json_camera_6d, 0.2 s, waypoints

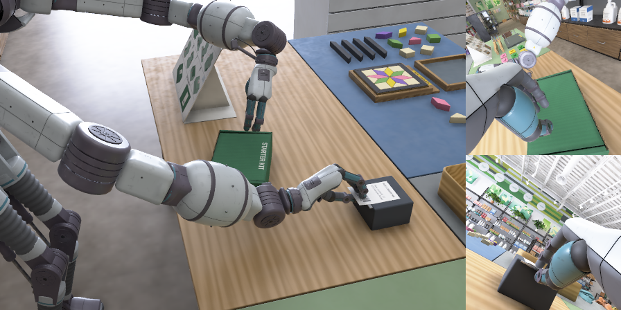R 318 99 1326, 82 33 46, 52 -76 -38, 2, tips 22 44 154, 30 67 155, 6 67 155. L 49 -98 1500, -19 85 50, -6 -51 86, 25, tips 21 -35 153, 30 -81 155, 6 -80 154. Base. Camera 941, -4 -82 -58
{"right": {"position": [0.318, 0.099, 1.326], "rotation": [-0.231, -0.555, 0.799, 0.519, -0.765, -0.381], "gripper": 0.002, "thumb": [0.022, 0.044, 0.154], "index": [0.030, 0.067, 0.155], "middle": [0.006, 0.067, 0.155]}, "left": {"position": [0.049, -0.098, 1.500], "rotation": [-0.980, -0.137, -0.147, -0.057, -0.515, 0.856], "gripper": 0.025, "thumb": [0.021, -0.035, 0.153], "index": [0.030, -0.081, 0.155], "middle": [0.006, -0.080, 0.154]}, "base": [0.000, 0.000, 0.000]}

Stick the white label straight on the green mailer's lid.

{"right": {"position": [0.320, 0.099, 1.327], "rotation": [-0.231, -0.555, 0.799, 0.520, -0.765, -0.380], "gripper": 0.000, "thumb": [0.022, 0.052, 0.151], "index": [0.029, 0.059, 0.152], "middle": [0.006, 0.065, 0.153]}, "left": {"position": [0.050, -0.098, 1.500], "rotation": [-0.980, -0.137, -0.147, -0.057, -0.515, 0.856], "gripper": 0.025, "thumb": [0.021, -0.035, 0.153], "index": [0.030, -0.081, 0.155], "middle": [0.006, -0.081, 0.154]}, "base": [0.000, 0.000, 0.000]}
